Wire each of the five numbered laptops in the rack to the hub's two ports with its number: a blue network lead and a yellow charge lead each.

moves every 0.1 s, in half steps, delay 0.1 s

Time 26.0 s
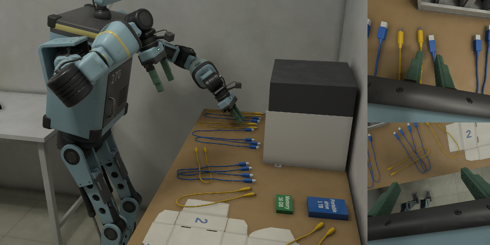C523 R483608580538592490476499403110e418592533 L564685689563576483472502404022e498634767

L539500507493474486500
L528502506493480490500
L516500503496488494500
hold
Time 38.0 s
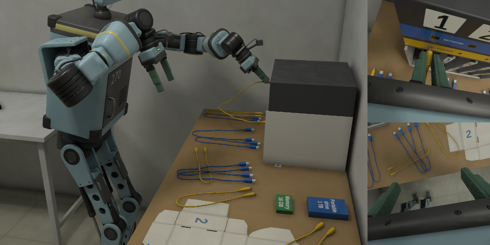C523 R483608580538592490476499403110e418592533 L586636678569570481475498403011e510614753

L524500496
L528502494
L530502494
L526502496
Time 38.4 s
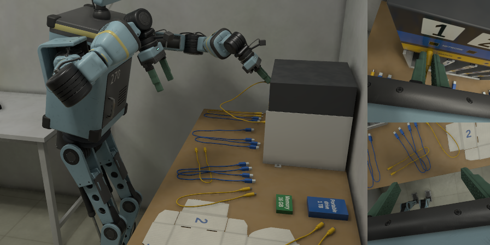C523 R482607580538592490476499403110e418592533 L588636677568571481475498403011e510613750

L522502496500500496500
L508500501
L498498504
L496498502
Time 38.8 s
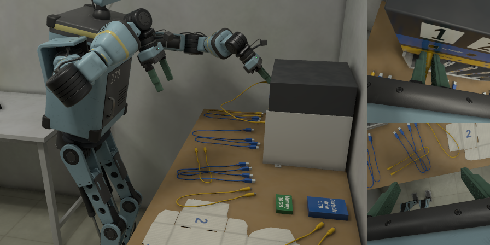C523 R483608580538592490476500403110e418592533 L588636677568571481475499403011e511613751

L496498502
hold
hold
L496498502500500500511
